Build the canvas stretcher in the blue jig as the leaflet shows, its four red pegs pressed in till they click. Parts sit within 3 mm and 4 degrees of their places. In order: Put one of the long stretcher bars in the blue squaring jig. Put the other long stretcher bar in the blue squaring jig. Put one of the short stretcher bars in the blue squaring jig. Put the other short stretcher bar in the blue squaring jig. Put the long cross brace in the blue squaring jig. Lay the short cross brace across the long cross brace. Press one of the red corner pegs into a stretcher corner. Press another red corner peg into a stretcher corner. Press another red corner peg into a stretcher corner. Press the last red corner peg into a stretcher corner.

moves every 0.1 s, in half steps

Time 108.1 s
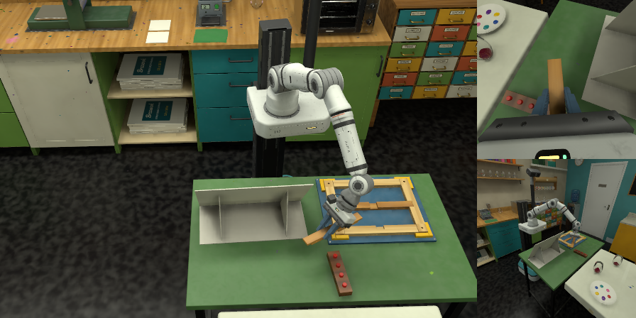C543 R572832504449582472451499587029e576731592

hold
R499504496
R491498502
hold
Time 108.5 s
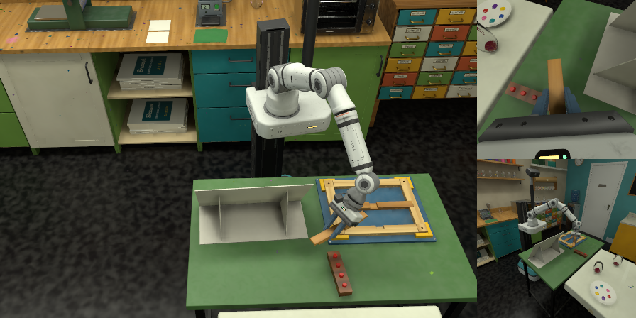C543 R576832504450582471448499586029e578731593

R500498500
hold
hold
hold
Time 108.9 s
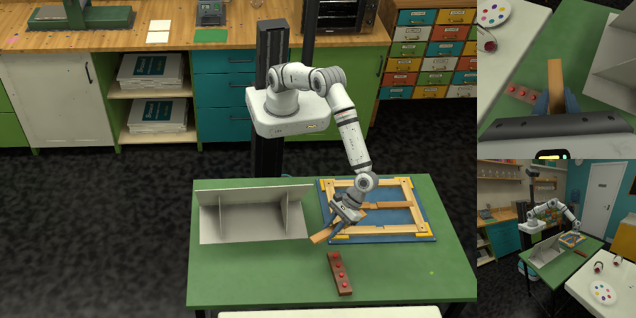C543 R576832504450582471448499586029e577731594

hold
R503500503500496500500 B500500500
R510500509500490500500
R530502522500478500500
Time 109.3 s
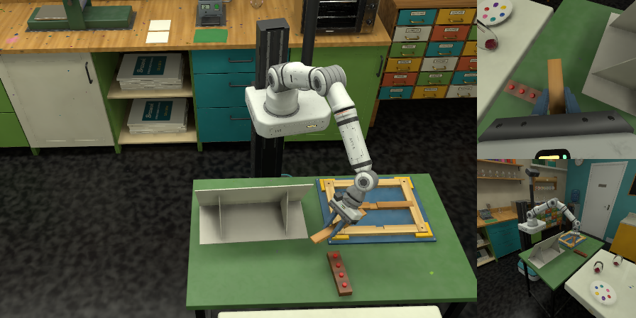C543 R576832505451582470447499585029e578730595

R548508531500470500500
R565514545500464500500
R574512556500462500500
R582516560500460498500
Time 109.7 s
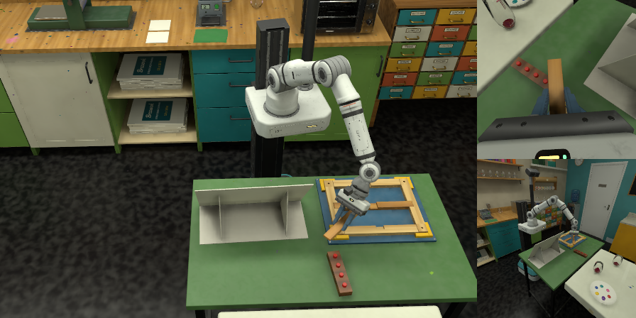C543 R587834512458582460429499571029e582723601

R584518560500460498500
R586520561500460498500
R587518563500460500500
R587520563500460500500
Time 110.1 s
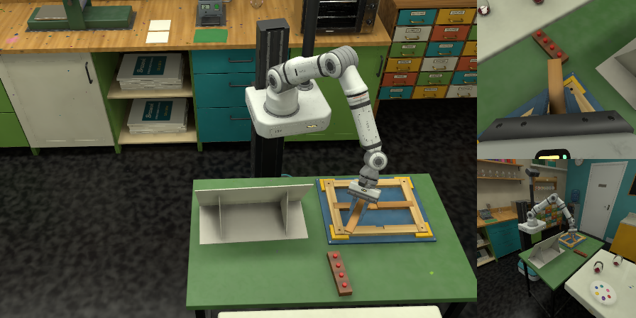C543 R607838526474582449410499544029e589719608

R587522563500460500500
R583526562500460498500
R580530559500460498500
R571538553502462500500
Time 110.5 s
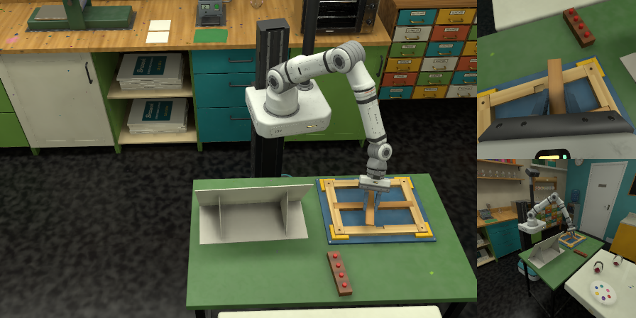C543 R624844539490582443401500517029e596719614

R559544542502466500500
R539542526500476500500
R517532513500486498500
R505518505500492498500
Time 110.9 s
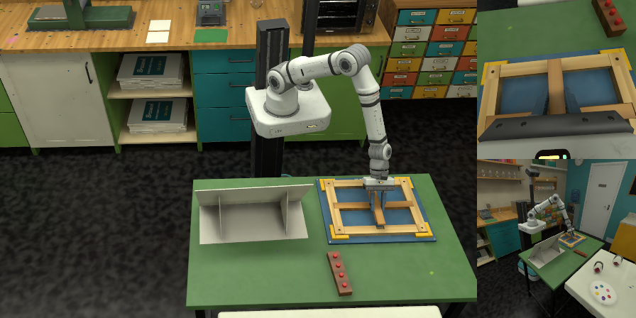C543 R633852546500582443400499499029e601723614

hold
R500500500500500500500
hold
hold
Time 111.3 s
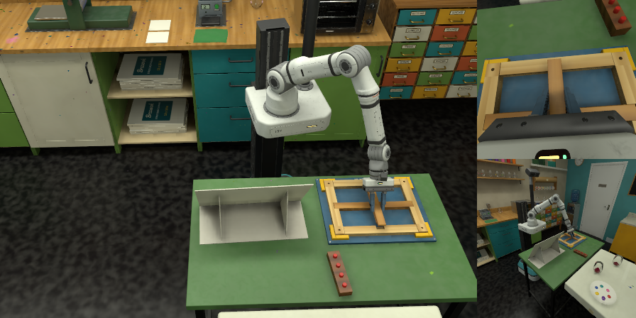C543 R633853546501582443400500497029e601723614

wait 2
R498502500
R496504499
R496508499
R498510500
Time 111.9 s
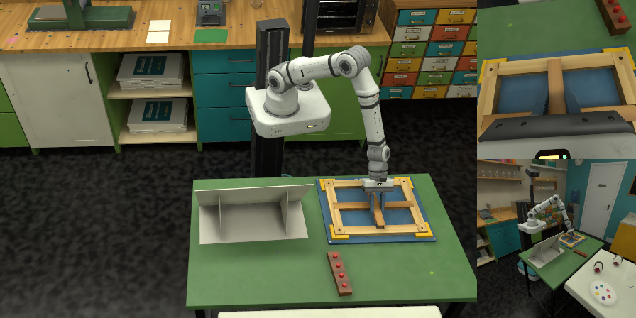C543 R633854545501582443400500498029e601724613

R500510500
R500508500
R500510502
R500512500
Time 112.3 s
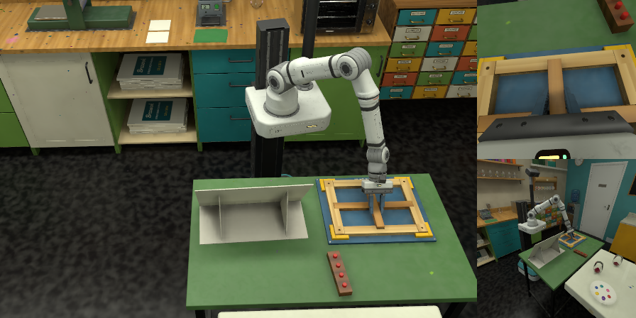C543 R633856545501582443400500498029e602725613

R502510500
R500508500
R500510502
R500514500
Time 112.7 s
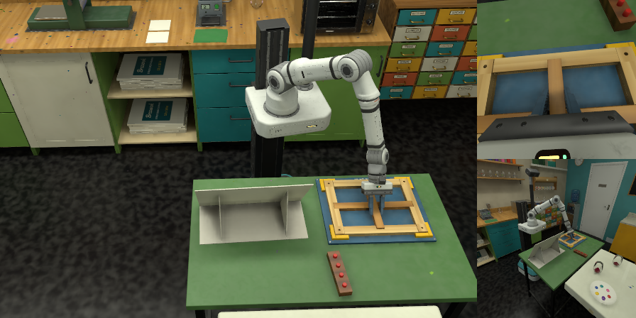C543 R633858546501582443400500497029e603727612

R500510500
R500504500
hold
R500504500
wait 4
R498502500500500500513
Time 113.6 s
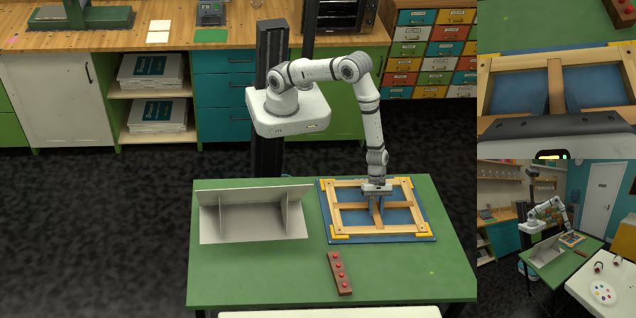C543 R633859546501582443400500498029e603728612

R498500500
hold
hold
hold
hold
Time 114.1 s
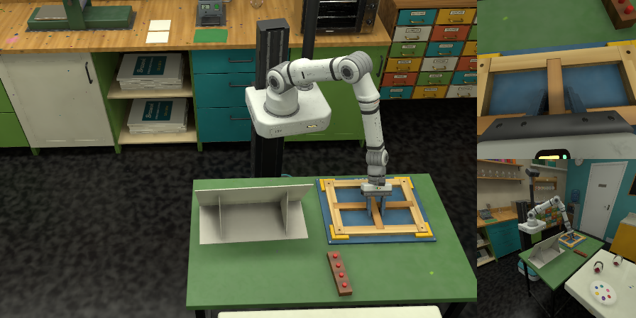C543 R633859545501582443400500498042e603728611

hold
R500488500
R498474500500500500486
R491458494498504500500
R480448481498508500500
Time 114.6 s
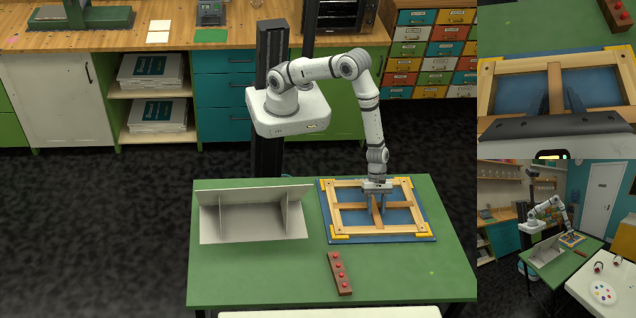C543 R632855545501582442400500499042e601725613

R461448459498512501500
R441454440498516501500
R429466428498518501500
R425474423496518501500
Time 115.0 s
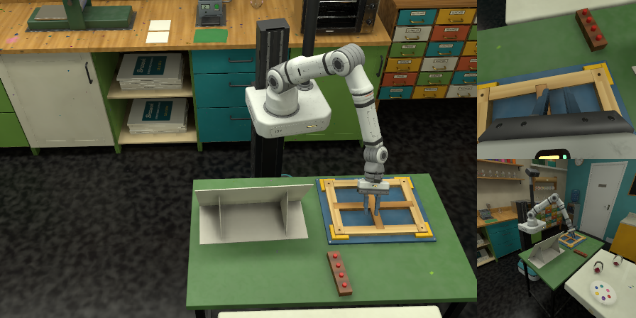C543 R621845534494581441400499509028e594720611

R423480421496516501500
R421484420496516501500
R421486420496518501500
R423490421496518501500
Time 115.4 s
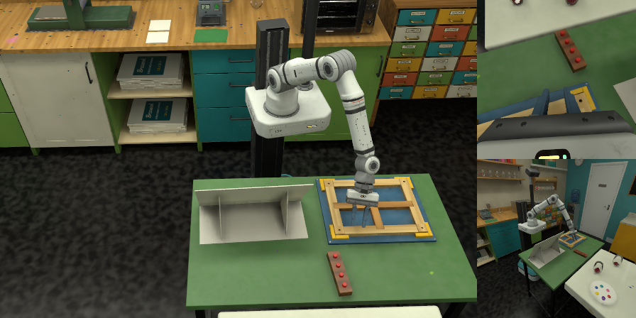C543 R605842517487579440402499521028e585722604

R423492421496518501500
R423498423498518501500
R428506428498518501500
R440514437496516501500
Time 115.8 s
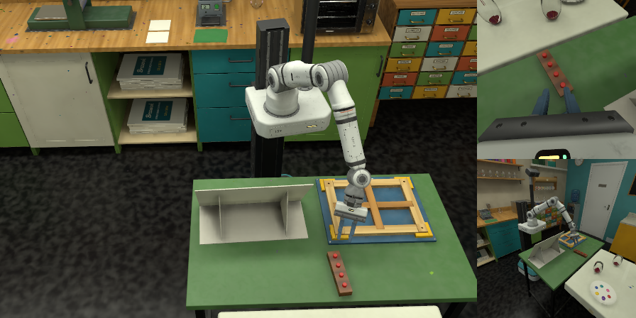C543 R590842501478578441406499533028e578728596

R461520459496512501500
R480520481
R493512494
R498504500500502500500
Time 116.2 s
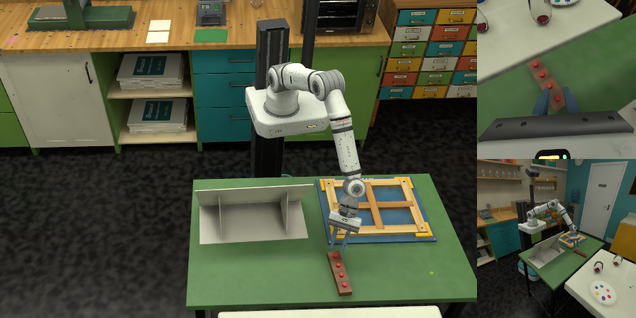C543 R584846495475577441408499538028e576733592

hold
R502500500
hold
hold
hold
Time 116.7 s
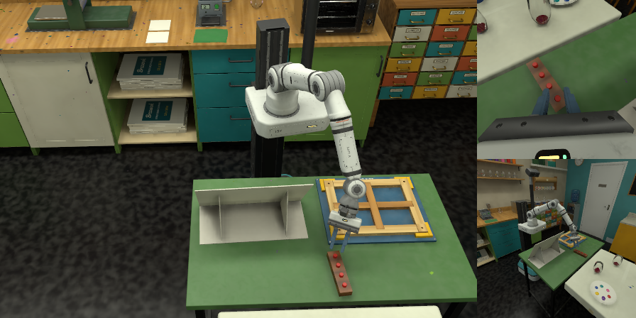C543 R584846495474577442408499539028e577734592

R500506500
R502514500
R502526500498498500500
R502534500
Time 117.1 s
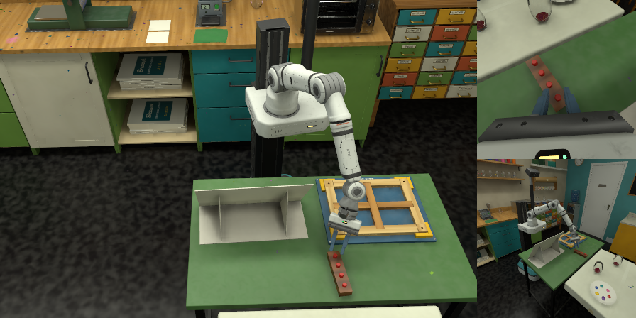C543 R584849495475577441408499539028e577736591

R500534500
R500528500
R500522500
R500516500
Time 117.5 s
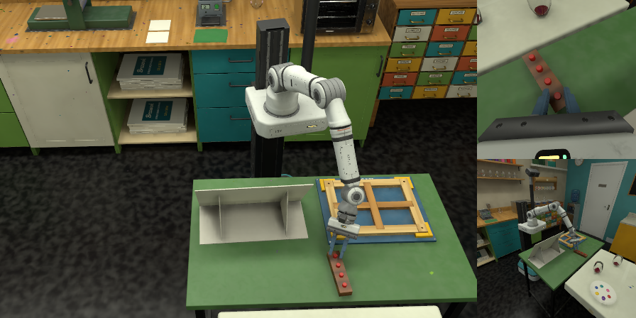C543 R584855495475577441408500538028e578740589

hold
hold
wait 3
R500500500500500500472
hold
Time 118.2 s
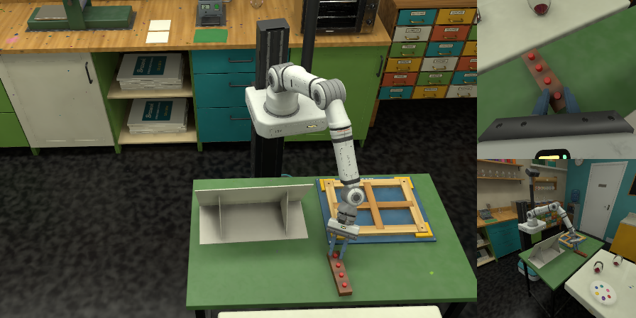C543 R584856495475577441408500538028e578741589

hold
hold
hold
hold
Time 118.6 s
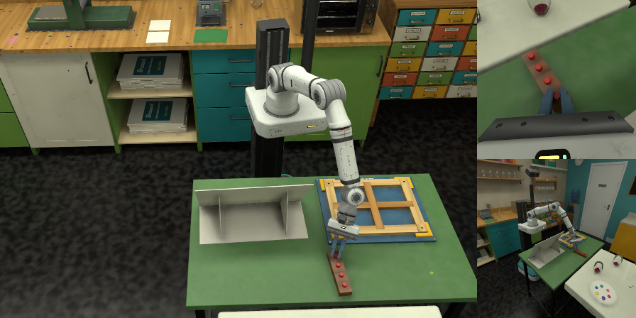C543 R584856495475577441408500538015e578741589

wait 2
R500488502
R500474502
R500454508
R501444521500502500500
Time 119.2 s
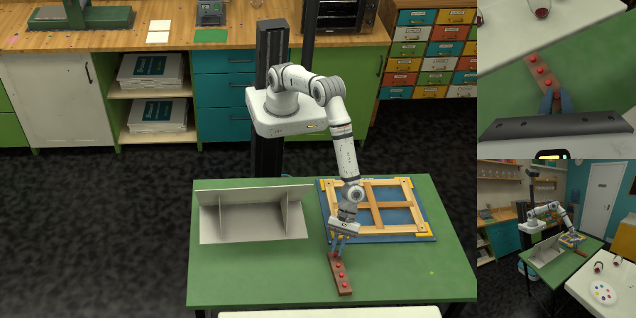C543 R584851496475577441408500538015e577737590

R504444550
R506454582502504500500
R507468601
R507480609500504500500
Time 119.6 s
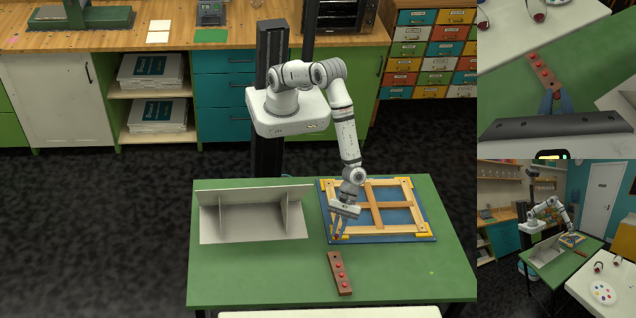C543 R586841510474577441408500540015e578723599

R507490611500504500500
R509494612500504500500
R508496614502504500500
R508498614502504500500
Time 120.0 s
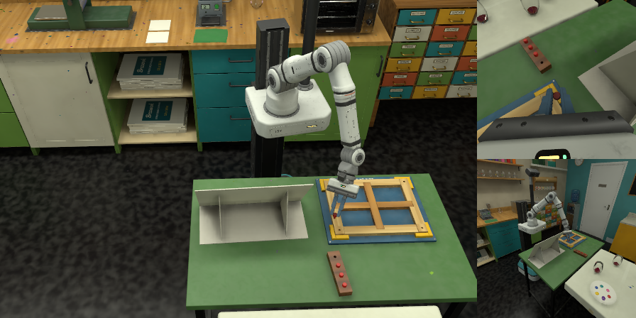C543 R587839533473576442409500542015e581713609

R508500614502504500500
R508502614500504500500
R509504612500504500500
R509506612
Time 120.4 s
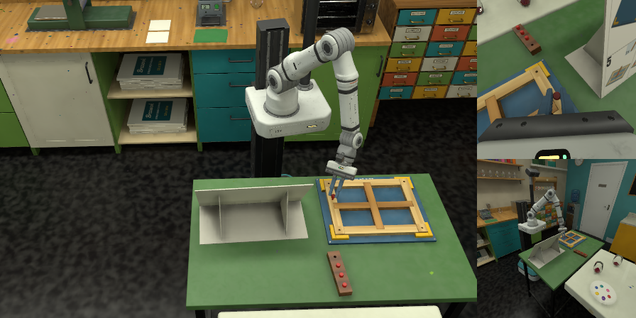C543 R589839556471576442410500544015e586707619

R509510612502504500500
R507516611
R507524601502504500500
R507532584500504500500
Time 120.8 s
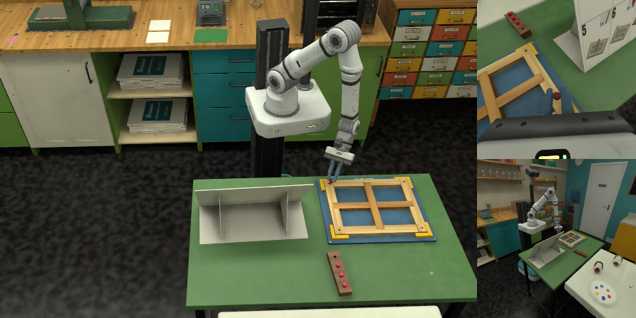C543 R591842579470576443411499546015e593706628

R505536553
R502530525
R500518506502502500500
hold
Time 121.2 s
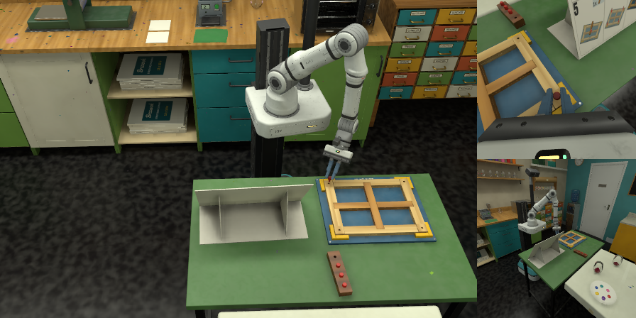C543 R591848586469576444412499548015e600710628

hold
hold
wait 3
R498502500
R498506500
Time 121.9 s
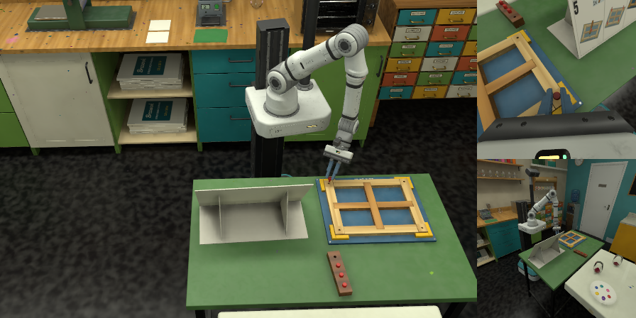C543 R591848586468577444412499548015e600710628

R498508500498498500500
R500510500
R500512502
R500512500
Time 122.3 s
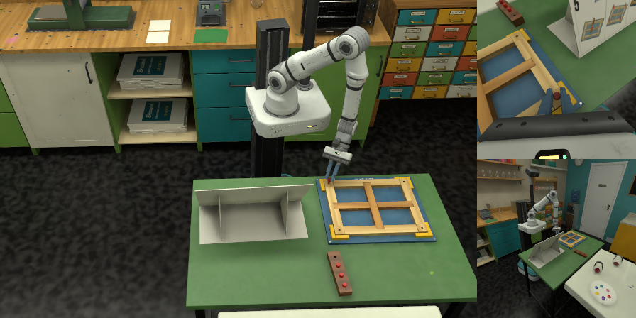C543 R591850586469576443412500547015e601712627

R500512500
R500512500
R500512500
R500514500
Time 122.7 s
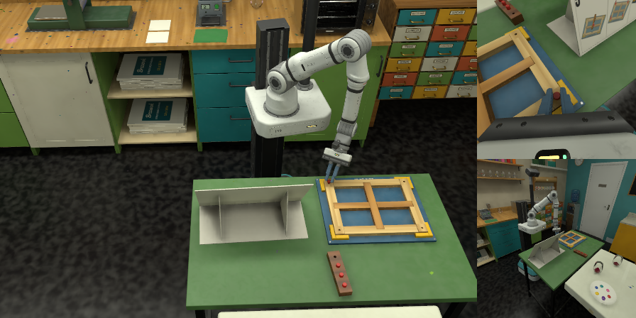C543 R591852586469576443412500547015e603715625

R500514500
R500514500
R500518500
R500520500
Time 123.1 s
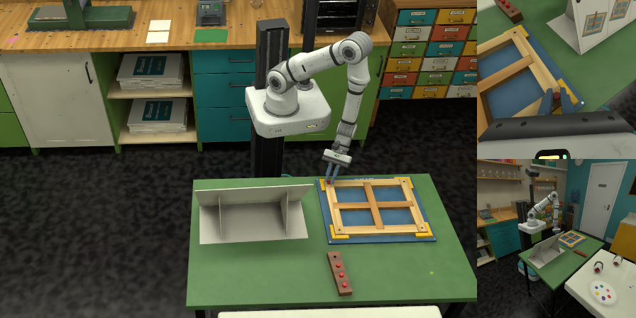C543 R591854586469576442412500547015e604717624

R500516500
hold
R498514500504500499500
R500514500
hold
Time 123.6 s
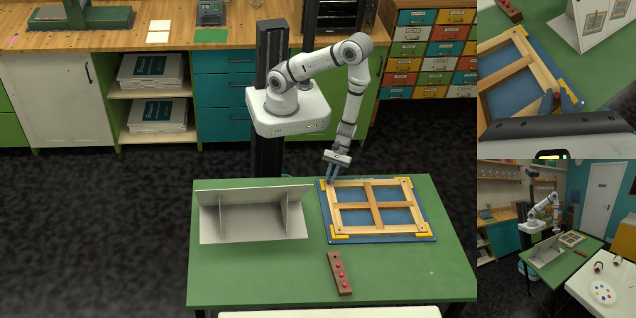C543 R591855586469575442412500547015e605717624

hold
R500506500502500499513
R500500500500500500500
hold
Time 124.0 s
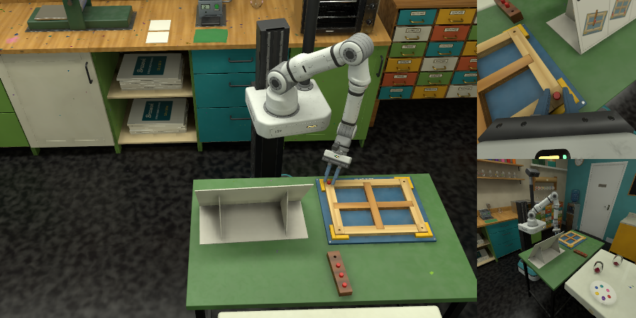C543 R591855586468575442412500547028e605717624

hold
hold
R500498500
hold
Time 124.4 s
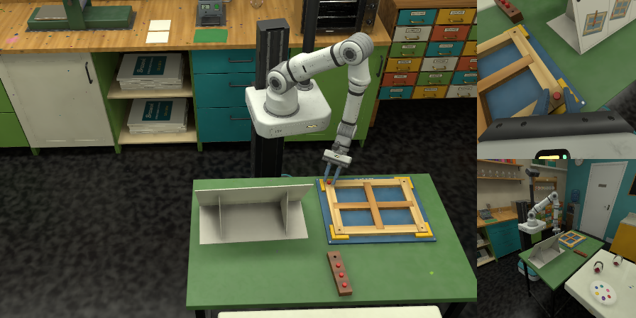C543 R591854586469575442412500547028e605717625

hold
hold
R500488500
R499472498
R498458483500498500500
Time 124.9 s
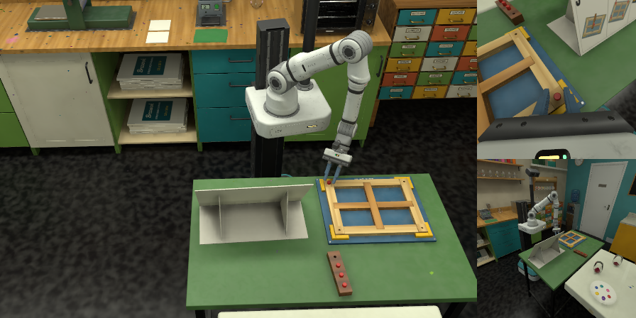C543 R591853586469575442412500547028e603714626

R498452460
R495456429500498500500
R494466403500498500500
R493476389500496500500
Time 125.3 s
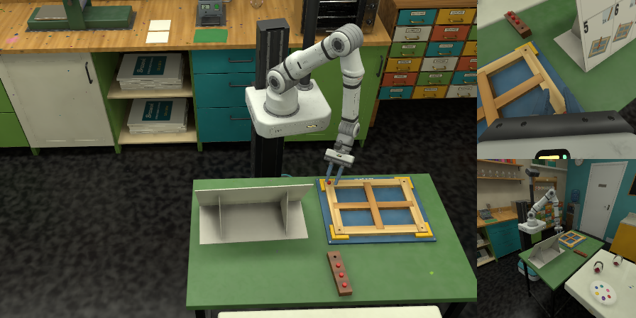C543 R591844576470575442411500546028e593708624

R494482385
R492486385500496500500
R493490383
R493494383500498500500
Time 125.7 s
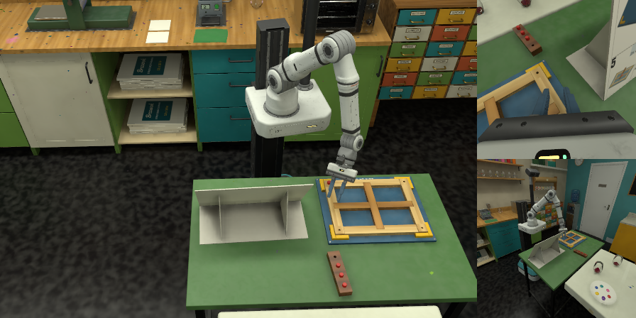C543 R589840549471576442410499544028e585710615

R495494383500498498500
R495496383500496498500
R495496383500496500500
R495500383500496500500
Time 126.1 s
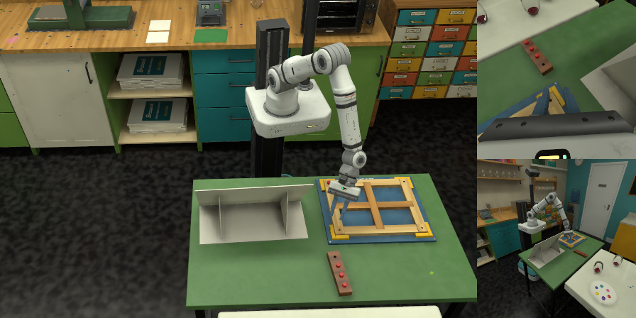C543 R587840524472576442409500542028e581717606

R495500383
R494504385500496500500
R494506385
R496514392500496500500
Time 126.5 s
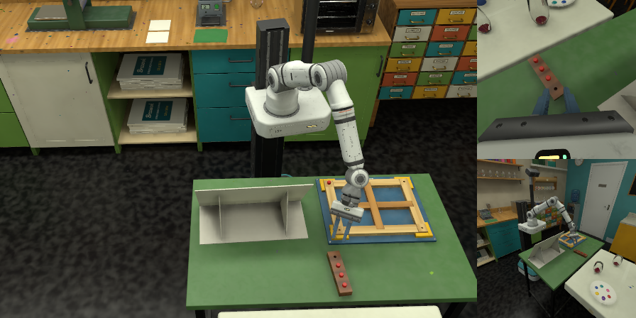C543 R586841500474577442409499540028e578728595

R497520404
R498524435
R500524467498498500500
R502516490
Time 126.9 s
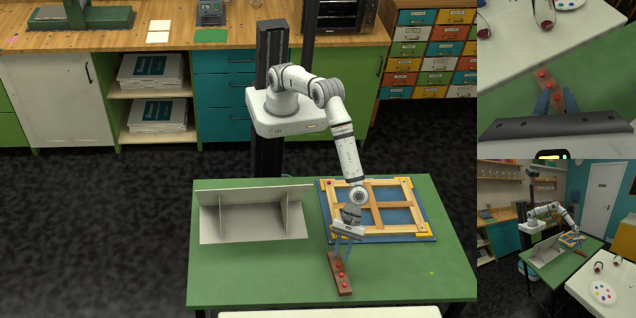C543 R585845486474577441408499539028e577740588

hold
hold
hold
hold
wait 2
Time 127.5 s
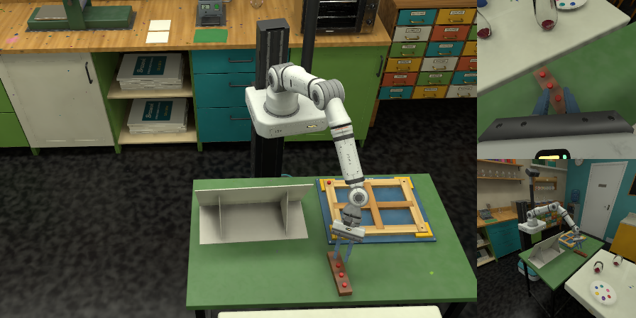C543 R586846485475577441408500539028e577741588

R498506500
R498514500
R498526500
R500532502502500499500
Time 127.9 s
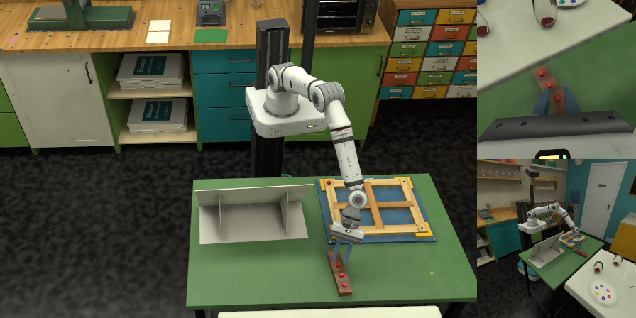C543 R585850485475577441408499539028e577743587

R500534502
R500528500
R500522500
R500516500
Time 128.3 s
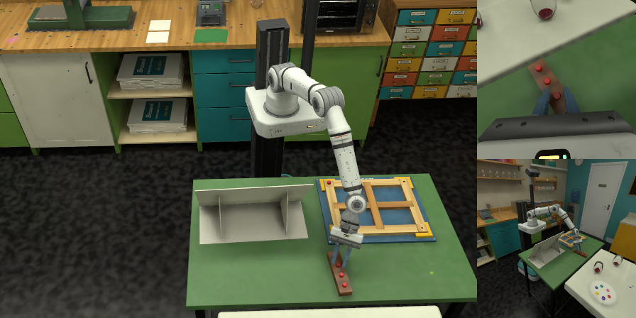C543 R585855486475577442408500539028e577747586

hold
hold
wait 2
R500500500500500500473
hold
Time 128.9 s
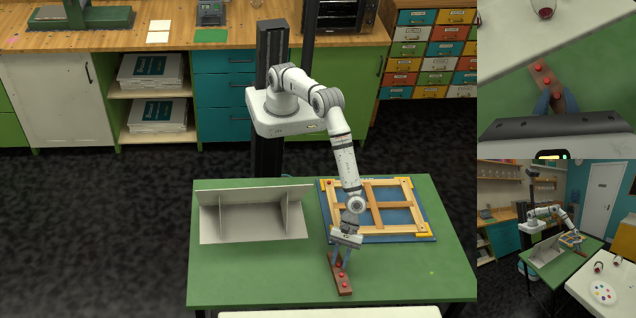C543 R585856485475577442408500539028e577747585

hold
hold
hold
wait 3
R500488502
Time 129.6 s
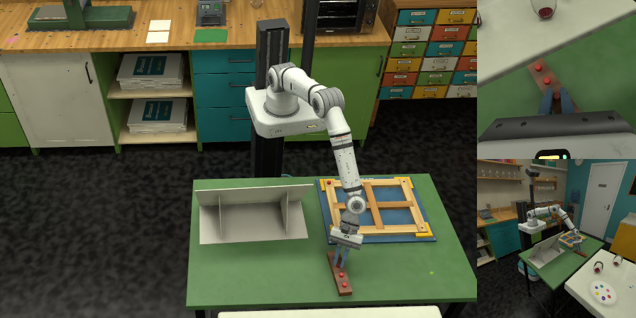C543 R585856485475577442408500539015e577748585

R500474502
R501454504
R501442513500502500500
R506440541500504500500
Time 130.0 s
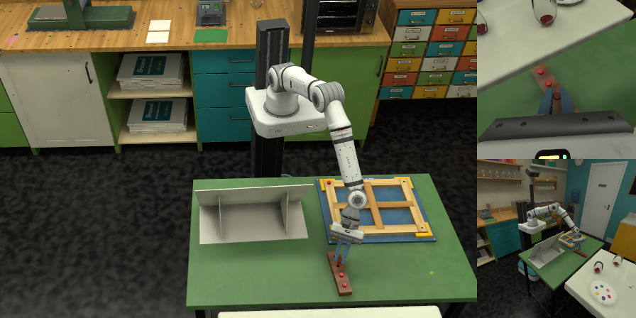C543 R585850486475577442408500539015e577741588

R513446571500506500500
R518464593500508502500
R519482604500508502500
R520500608502508500500
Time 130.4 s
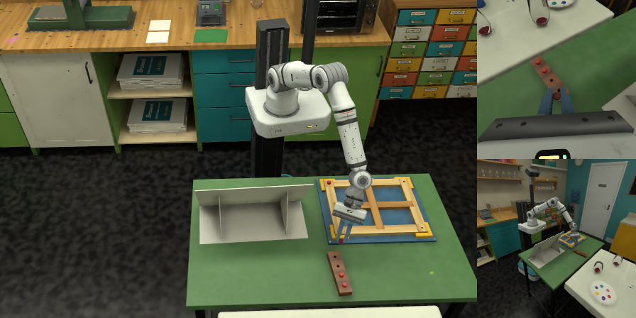C543 R589840504472577442410500543015e580727597

R519510606502508500500
R518528593502506500500
R514542574500506500500
R508542543
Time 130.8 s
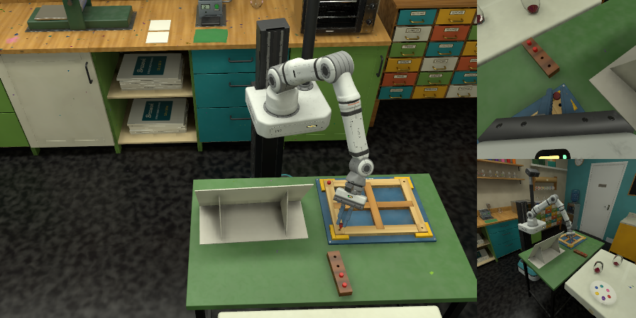C543 R592843521470577444411499547015e585722603

R503532519
R500518506
hold
hold
